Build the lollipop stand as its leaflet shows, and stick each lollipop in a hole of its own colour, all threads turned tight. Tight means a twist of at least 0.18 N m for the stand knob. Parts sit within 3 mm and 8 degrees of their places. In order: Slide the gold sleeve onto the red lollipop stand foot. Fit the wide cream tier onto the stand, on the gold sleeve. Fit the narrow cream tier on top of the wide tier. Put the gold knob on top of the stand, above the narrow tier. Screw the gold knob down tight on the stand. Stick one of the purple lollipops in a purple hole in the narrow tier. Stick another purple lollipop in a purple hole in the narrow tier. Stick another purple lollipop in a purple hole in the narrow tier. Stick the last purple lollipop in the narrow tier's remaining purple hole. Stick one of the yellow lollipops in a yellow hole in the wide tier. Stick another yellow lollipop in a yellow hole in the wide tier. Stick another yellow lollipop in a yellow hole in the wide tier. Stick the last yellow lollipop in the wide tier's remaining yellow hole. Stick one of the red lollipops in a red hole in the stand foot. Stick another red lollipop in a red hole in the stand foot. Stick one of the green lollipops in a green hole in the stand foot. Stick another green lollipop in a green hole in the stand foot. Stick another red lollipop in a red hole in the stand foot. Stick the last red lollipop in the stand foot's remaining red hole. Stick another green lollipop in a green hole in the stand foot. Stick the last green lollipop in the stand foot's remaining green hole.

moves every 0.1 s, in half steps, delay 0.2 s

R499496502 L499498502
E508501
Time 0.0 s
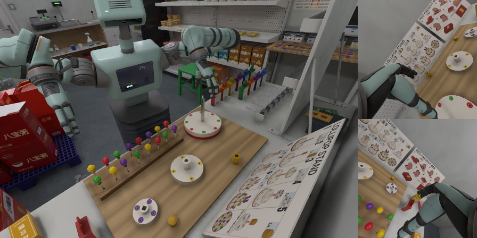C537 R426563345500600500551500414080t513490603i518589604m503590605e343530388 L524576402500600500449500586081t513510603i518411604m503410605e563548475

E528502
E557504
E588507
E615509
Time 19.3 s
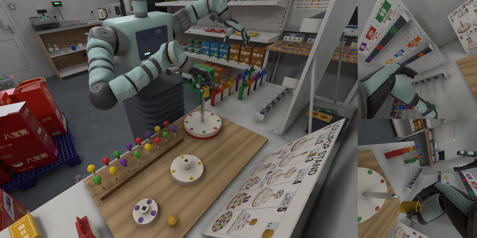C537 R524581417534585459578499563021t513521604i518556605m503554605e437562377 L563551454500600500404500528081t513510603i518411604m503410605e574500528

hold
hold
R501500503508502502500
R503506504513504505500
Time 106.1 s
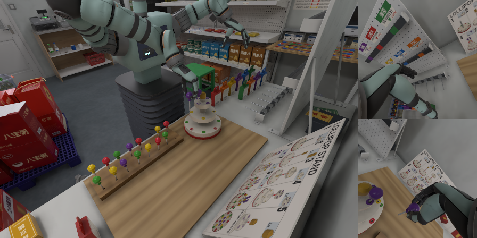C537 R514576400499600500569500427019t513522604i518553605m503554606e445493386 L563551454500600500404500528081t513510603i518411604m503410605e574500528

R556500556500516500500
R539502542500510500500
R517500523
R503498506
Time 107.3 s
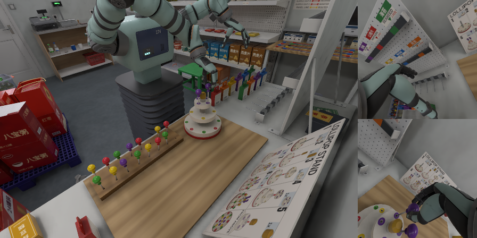C537 R530578414500600499557499418019t513521605i518553606m504554606e465493398 L563551455500600500404500528081t513510603i518411604m503410605e574500528

hold
R497498501
hold
hold
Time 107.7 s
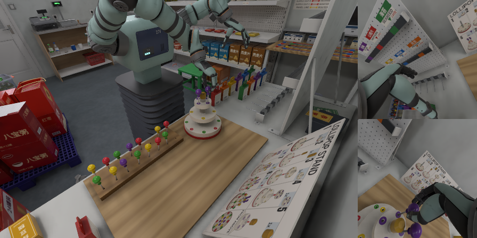C537 R530580414500600499557499418019t513521604i518553606m504554606e466494397 L563551454500600500404500528081t513510603i518411604m503410605e574500528

hold
R496498498
R495498497
hold
hold
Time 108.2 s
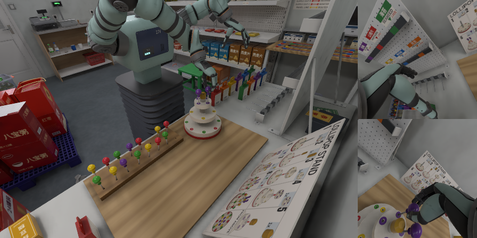C537 R529580413500600499557499418019t513521604i518553606m504554606e465494397 L563551455500600500404500528081t513510603i518411604m503410605e574500528

hold
R497504501t500504499i499498499m500498499
R497510501t500501500i500499500m500499500
R497510501t500499500i500501500m500501500
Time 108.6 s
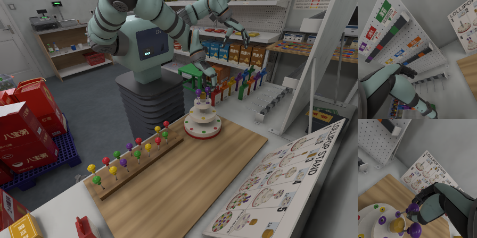C537 R529581413500600499557499418020t513521604i518553606m504554606e466495397 L563551455500600500404500528081t513510603i518411604m503410605e574500528

R497506501t500498500i500502500m500502500
R497502501t500498500i500503500m500503500
Rt500497500i500503500m500503500
R497494501t500493500i500510500m500510500
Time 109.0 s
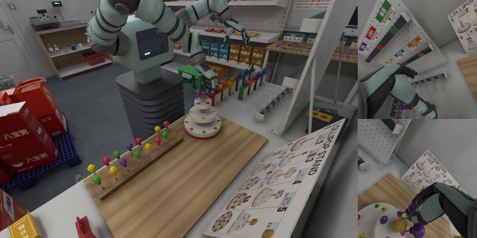C537 R529583413500600499557499418023t513519605i518555606m504555606e466496397 L563551454500600500404500528081t513510603i518411604m503410605e574500528

R496490500i500510500
R495480497t500496500
R492470493
R478466478500496500500m500501499
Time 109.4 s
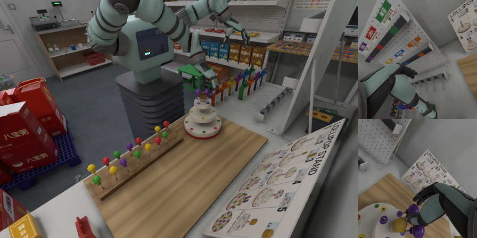C537 R529582413500600499557499418038t512513605i518564606m503564606e465495397 L563551455500600500404500528081t513510603i518411604m503410605e574500528

R463466459502492501500
R446474440501490503500
R433488431501490503500i500499500
R426504436501488503500
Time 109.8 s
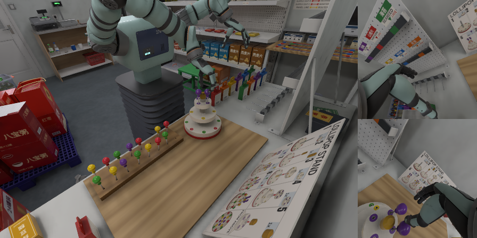C537 R524575407500600500560500420041t512512605i518566606m503566605e453492390 L563551455500600500404500528081t513510603i518411604m503410605e574500528

R422520443498486504500
R419530448498484504500
R419536457500484504500e409528470
R416540462500484504500
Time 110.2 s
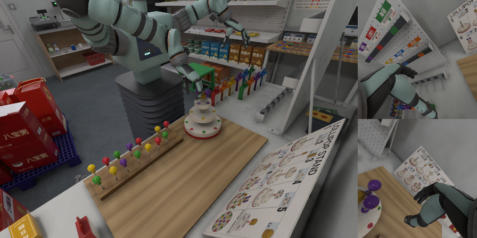C537 R507578393498600499568501427040t512512605i518565606m503566605e431497380 L563551454500600500404500528081t513510603i518411604m503410605e574500528

R416542465500484504500
R416542470501486503500
R415544471501486503500
R413544475498486504500
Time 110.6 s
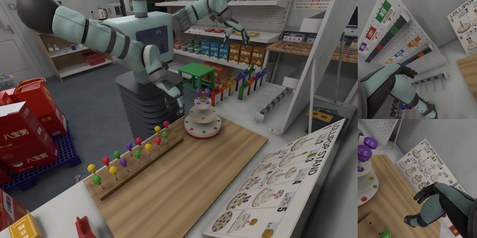C537 R489587384495600499577503436040t512512605i518565606m503566605e410505376 L563551454500600500404500528081t513510603i518411604m503410605e574500528

R414544478498488504500
R415546480501492503500
R414546482501494503500
R414544482
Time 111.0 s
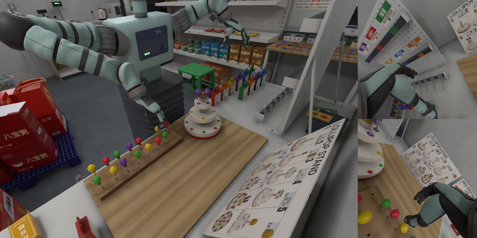C537 R470598378494600498583504444040t512512605i518565606m503566605e390512380 L563551454500600500404500528081t513510603i518411604m503410605e574500528

R416542486
R429536488
R447526493
R471514498
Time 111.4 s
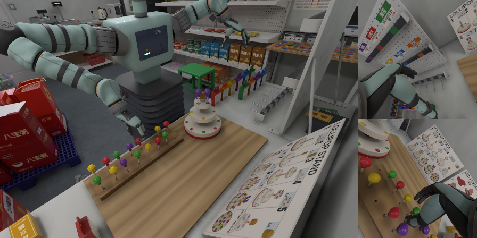C537 R451608374493600498584505446040t512512605i518565606m503566605e377516387 L563551454500600500404500528081t513510603i518411604m503410605e574500528

hold
hold
hold
hold
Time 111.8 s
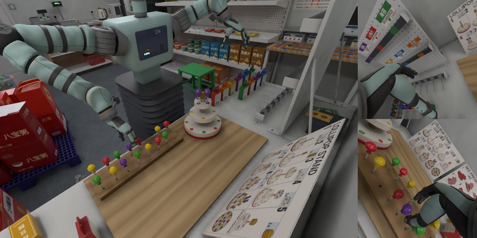C537 R446611373493600498584505445040t512512605i518565606m503566605e375516388 L563551454500600500404500528081t513510603i518411604m503410605e574500528

hold
R501496503
R503496504
hold
hold
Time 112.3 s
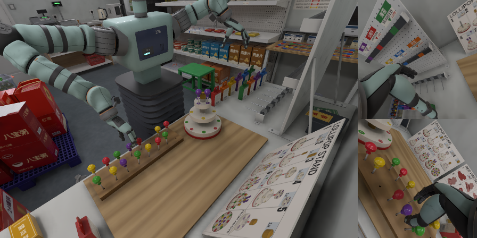C537 R446611373493600498584505445040t512512605i518565606m503566605e375516388 L563551454500600500404500528081t513510603i518411604m503410605e574500528

hold
R496508503499500497500t500505500i500494499m500495500
R495520502497500496500
R495522502t500505500i500494500
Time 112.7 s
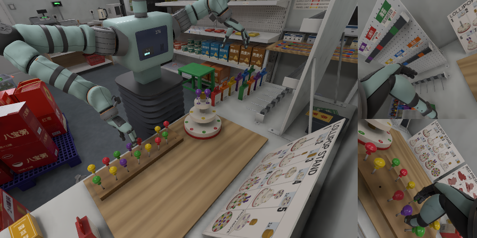C537 R446612373494600498584504445039t512513605i518564606m503565605e375516388 L563551454500600500404500528081t513510603i518411604m503410605e574500528

R496520503t500505500i500496500m500496500
R498512504t500504500i500496500m500496500
Rt500504500i500495500m500496500
Rt500505500i500495500m500496500
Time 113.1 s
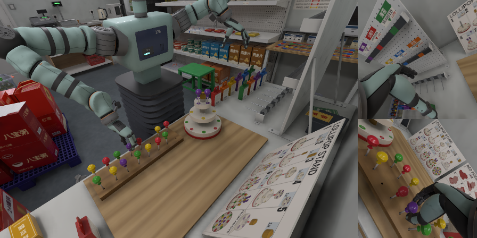C537 R445617373494600497584503445026t513519605i518557605m504559605e377518385 L563551454500600500404500528081t513510603i518411604m503410605e574500528

Rt500505500i500495500m500496500
Rt500500499i500501500m500496501
R499496502501500498500m500496500
R496496498502500492500m500495500
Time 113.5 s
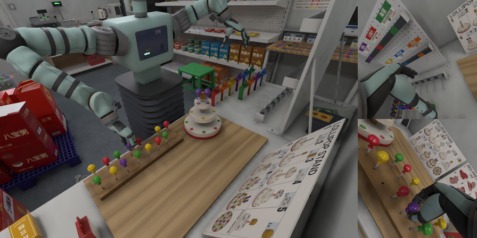C537 R445617374494600497584503445021t512521605i518555606m504554605e377518386 L563551454500600500404500528081t513510603i518411604m503410605e574500528

R492492498504500489500t501504499i500497499m500499499
R493474501t501509499i499494499m500499499
R497456501t500508499m500500499
R512436502500498500500
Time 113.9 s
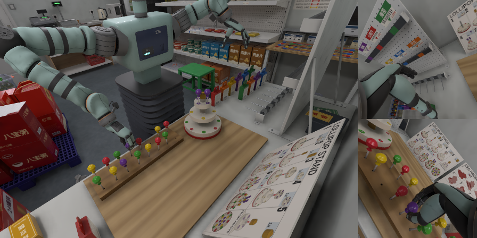C537 R444615373500600500584500445020t513521604i518555605m503553605e374517389 L563551454500600500404500528081t513510603i518411604m503410605e574500528

R528422499500494500500t500507498i500494498m500498499
R549420502500490500500t501508498i500493498
R567422503500490500500t501509498m500497499
R578430509500490500500t501508499
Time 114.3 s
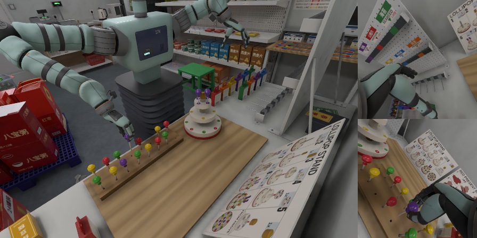C537 R450599373500600499586500449019t512522604i518555605m503553605e370514393 L563551454500600500404500528081t513510603i518411604m503410605e574500528

R584436517501488498500i500494499m500498500
R588442526501488498500
R588450535500488500500
R584456546500488500500
